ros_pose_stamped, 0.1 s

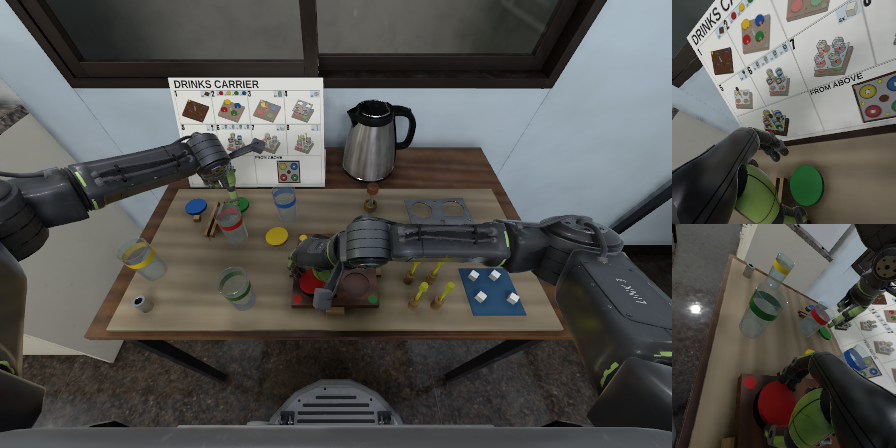R 365 51 57, 0 0 -100, 50 86 0, 50, tips 15 14 124, 24 80 125, 6 79 125, -10 43 56, -22 42 51. L 617 284 72, -1 0 -100, -87 -49 1, 68, tips 15 -6 124, 24 -88 126, 6 -88 125, -10 -40 67, -21 -39 60. Base. Head 0 52. Camera 99 1 586, 62 0 -78, 0 -100 0
right_pose: {position: {x: 0.3646, y: 0.0510, z: 0.0575}, orientation: {x: -0.261, y: -0.965, z: -0.001, w: 0.001}}
right_gripper: {position: 0.0502}
right_thumb: {thumb_x: 0.0150, thumb_y: 0.0143, thumb_z: 0.1241}
right_index: {index_x: 0.0236, index_y: 0.0797, index_z: 0.1252}
right_middle: {middle_x: 0.0059, middle_y: 0.0792, middle_z: 0.1248}
right_ring: {ring_x: -0.0099, ring_y: 0.0426, ring_z: 0.0558}
right_little: {little_x: -0.0219, little_y: 0.0416, little_z: 0.0506}
left_pose: {position: {x: 0.6166, y: 0.2843, z: 0.0719}, orientation: {x: 0.864, y: -0.504, z: -0.002, w: 0.003}}
left_gripper: {position: 0.0676}
left_thumb: {thumb_x: 0.0149, thumb_y: -0.0056, thumb_z: 0.1244}
left_index: {index_x: 0.0238, index_y: -0.0881, index_z: 0.1256}
left_middle: {middle_x: 0.0058, middle_y: -0.0883, middle_z: 0.1253}
left_ring: {ring_x: -0.0097, ring_y: -0.0401, ring_z: 0.0665}
left_little: {little_x: -0.0215, little_y: -0.0393, little_z: 0.0600}
base: {forward: 0.0000, left: 0.0000, turn_left: 0.000}
head: {pan: -0.001, tilt: 0.900}

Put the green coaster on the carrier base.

right_pose: {position: {x: 0.3646, y: 0.0510, z: 0.0578}, orientation: {x: -0.261, y: -0.965, z: -0.002, w: 0.001}}
right_gripper: {position: 0.0356}
right_thumb: {thumb_x: 0.0169, thumb_y: 0.0293, thumb_z: 0.1221}
right_index: {index_x: 0.0231, index_y: 0.0728, index_z: 0.1244}
right_middle: {middle_x: 0.0059, middle_y: 0.0733, middle_z: 0.1237}
right_ring: {ring_x: -0.0100, ring_y: 0.0429, ring_z: 0.0557}
right_little: {little_x: -0.0212, little_y: 0.0407, little_z: 0.0513}
left_pose: {position: {x: 0.6175, y: 0.2851, z: 0.0685}, orientation: {x: 0.866, y: -0.500, z: -0.002, w: 0.004}}
left_gripper: {position: 0.0679}
left_thumb: {thumb_x: 0.0151, thumb_y: -0.0045, thumb_z: 0.1243}
left_index: {index_x: 0.0238, index_y: -0.0882, index_z: 0.1256}
left_middle: {middle_x: 0.0058, middle_y: -0.0881, middle_z: 0.1253}
left_ring: {ring_x: -0.0098, ring_y: -0.0395, ring_z: 0.0660}
left_little: {little_x: -0.0212, little_y: -0.0393, little_z: 0.0594}
base: {forward: 0.0001, left: 0.0000, turn_left: 0.000}
